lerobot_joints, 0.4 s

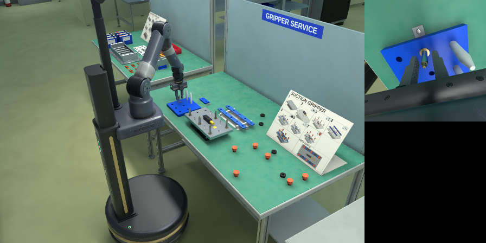R joints -32 53 95 0 32 122, 419 227 56, 0 0 -100, 100 1 0, 28. Torso joints 582. Base. Camera -440 -1590 1140, 36 76 -54, 89 -46 -5
{"j1.pos": -32.2, "j2.pos": 52.7, "j3.pos": 95.3, "j4.pos": -0.1, "j5.pos": 32.1, "j6.pos": 121.8, "grip.pos": 25, "t1.pos": 581.7, "forward.pos": 0.0, "left.pos": 0.0, "turn_left.pos": 0.0}

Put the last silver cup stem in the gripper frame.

{"j1.pos": -32.3, "j2.pos": 53.8, "j3.pos": 95.3, "j4.pos": 0.2, "j5.pos": 30.8, "j6.pos": 121.6, "grip.pos": 25, "t1.pos": 581.7, "forward.pos": 0.0, "left.pos": -0.1, "turn_left.pos": 0.0}
